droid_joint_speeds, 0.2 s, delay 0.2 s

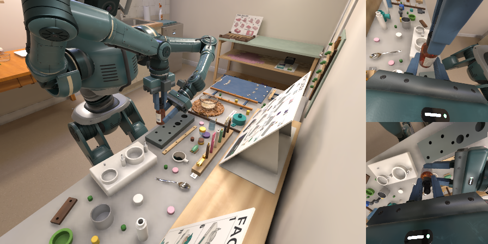R joints 130 12 -113 114 -56 66 97, 322 -1 225, -1 -1 -100, 19 98 -1, 22. L joints 90 49 -109 121 -39 32 107, 326 5 167, -22 -85 -48, -97 25 0, 35. Torso joints 362. Base. Camera 738 -477 605, -44 68 -59, 82 57 4

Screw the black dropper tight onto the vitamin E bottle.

[0.31, -0.20, -0.30, -0.02, 0.39, -0.26, 1.65, 1.00, 0.00, 0.00, 0.00, 0.00, 0.00, 0.00, 0.00, 1.00, 0.001, 0.000, 0.000, 0.00]
